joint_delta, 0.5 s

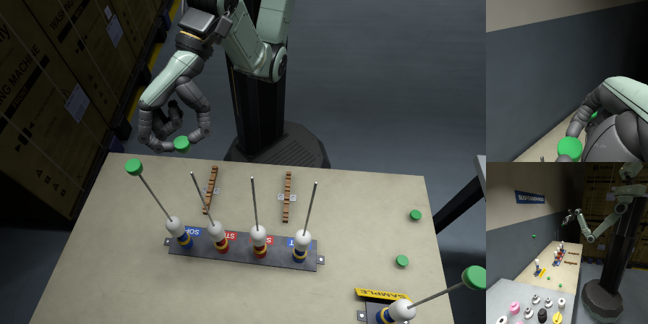R joints 64 28 123 -6 -102 54, 367 -545 455, 55 -20 -81, -33 -94 1, 12, tips 23 35 128, 24 77 131, 8 54 76, -13 52 67. Torso joints 698. Base. Camera 712 -630 888, -48 28 -83, 60 79 -8

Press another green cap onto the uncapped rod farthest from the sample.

R474517456484524522488t501511496i501488494m500500500r500500500 B500500500
